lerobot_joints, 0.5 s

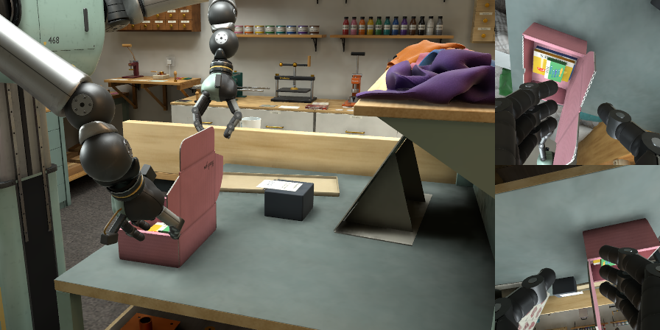R joints 91 45 -128 64 -36 53 -53, 593 -294 986, -8 65 -76, -100 -2 8, 47, tips 0 -33 145, 23 32 147, 0 32 146, -23 31 147. L joints 110 39 -121 113 -42 9 7, 518 74 1100, 10 -42 -90, 93 36 -7, 43, tips 0 31 145, 23 -30 147, 0 -29 147, -23 -30 147. Torso joints 884. Base. Camera 1117 -1032 1352, -40 88 -26, 91 42 0
{"right_j1.pos": 90.5, "right_j2.pos": 44.7, "right_j3.pos": -128.4, "right_j4.pos": 64.1, "right_j5.pos": -35.5, "right_j6.pos": 53.5, "right_j7.pos": -53.5, "right_grip.pos": 37, "right_thumb_x.pos": 0.0, "right_thumb_y.pos": -33.3, "right_thumb_z.pos": 144.6, "right_index_x.pos": 23.0, "right_index_y.pos": 31.7, "right_index_z.pos": 146.5, "right_middle_x.pos": 0.0, "right_middle_y.pos": 31.6, "right_middle_z.pos": 146.4, "right_ring_x.pos": -23.0, "right_ring_y.pos": 31.4, "right_ring_z.pos": 146.7, "left_j1.pos": 110.5, "left_j2.pos": 39.0, "left_j3.pos": -121.2, "left_j4.pos": 113.1, "left_j5.pos": -41.7, "left_j6.pos": 9.2, "left_j7.pos": 7.3, "left_grip.pos": 34, "left_thumb_x.pos": 0.0, "left_thumb_y.pos": 31.4, "left_thumb_z.pos": 145.0, "left_index_x.pos": 23.0, "left_index_y.pos": -29.6, "left_index_z.pos": 146.7, "left_middle_x.pos": 0.0, "left_middle_y.pos": -29.5, "left_middle_z.pos": 146.5, "left_ring_x.pos": -23.0, "left_ring_y.pos": -29.6, "left_ring_z.pos": 146.8, "t1.pos": 884.2, "forward.pos": 0.0, "left.pos": 0.0, "turn_left.pos": 0.0}

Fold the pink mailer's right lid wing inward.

{"right_j1.pos": 88.6, "right_j2.pos": 35.0, "right_j3.pos": -128.1, "right_j4.pos": 55.1, "right_j5.pos": -32.6, "right_j6.pos": 56.7, "right_j7.pos": -56.0, "right_grip.pos": 38, "right_thumb_x.pos": 0.0, "right_thumb_y.pos": -33.3, "right_thumb_z.pos": 144.5, "right_index_x.pos": 23.0, "right_index_y.pos": 31.8, "right_index_z.pos": 146.5, "right_middle_x.pos": 0.0, "right_middle_y.pos": 31.7, "right_middle_z.pos": 146.4, "right_ring_x.pos": -23.0, "right_ring_y.pos": 31.4, "right_ring_z.pos": 146.7, "left_j1.pos": 108.1, "left_j2.pos": 22.2, "left_j3.pos": -118.4, "left_j4.pos": 99.6, "left_j5.pos": -38.8, "left_j6.pos": 13.3, "left_j7.pos": 0.5, "left_grip.pos": 20, "left_thumb_x.pos": 0.0, "left_thumb_y.pos": 20.6, "left_thumb_z.pos": 145.0, "left_index_x.pos": 23.0, "left_index_y.pos": -18.7, "left_index_z.pos": 146.7, "left_middle_x.pos": 0.0, "left_middle_y.pos": -19.1, "left_middle_z.pos": 146.5, "left_ring_x.pos": -23.0, "left_ring_y.pos": -18.6, "left_ring_z.pos": 146.8, "t1.pos": 883.9, "forward.pos": 0.1, "left.pos": 0.2, "turn_left.pos": 0.0}
